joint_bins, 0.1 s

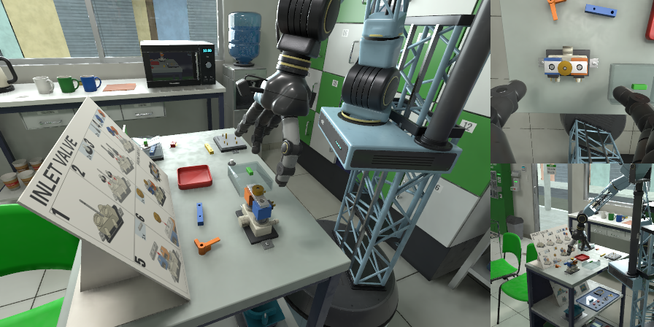R joints -43 7 6 129 -9 34 126, 408 373 174, 18 10 -98, 35 -94 -3, 115, tips 0 -73 176, 30 123 159, 0 66 178, -30 123 159. Torso joints 491. Camera 445 834 427, 2 -86 -50, -100 -4 2

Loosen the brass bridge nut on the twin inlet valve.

127 135 126 123 131 133 144 165 128 130 128 128 128 128 128 125 128 128 128 128 128
